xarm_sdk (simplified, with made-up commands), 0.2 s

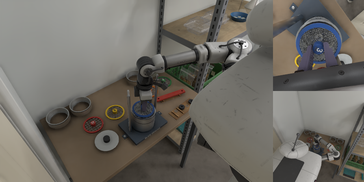R 588 -3 143, 1 3 -100, -86 52 1, 24. Base. Camera 120 394 809, 58 -44 -68, -62 -79 -2
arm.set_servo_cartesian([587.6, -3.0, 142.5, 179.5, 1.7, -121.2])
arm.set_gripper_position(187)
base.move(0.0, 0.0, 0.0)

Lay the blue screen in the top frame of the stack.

arm.set_servo_cartesian([586.7, -2.4, 134.0, 179.3, 2.1, -121.2])
arm.set_gripper_position(0)
